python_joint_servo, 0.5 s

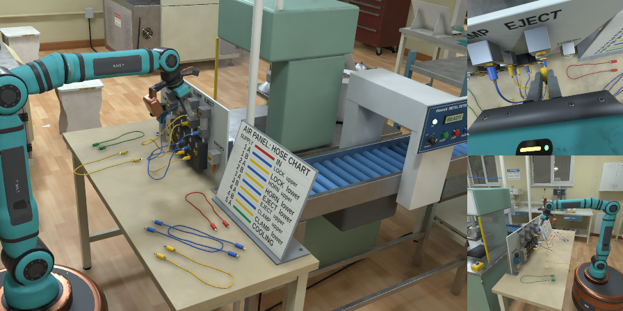R joints 7 -5 98 -8 64 -169, 685 -108 283, 36 -18 -91, -30 -95 7, 12. Camera -533 -1411 984, 68 59 -44, 68 -73 5
arm.servo_j([0.126, -0.084, 1.713, -0.146, 1.118, -2.941])
arm.gripper.move(0.012)

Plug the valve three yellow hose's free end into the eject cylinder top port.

arm.servo_j([0.131, -0.055, 1.690, -0.148, 1.088, -2.942])
arm.gripper.move(0.000)
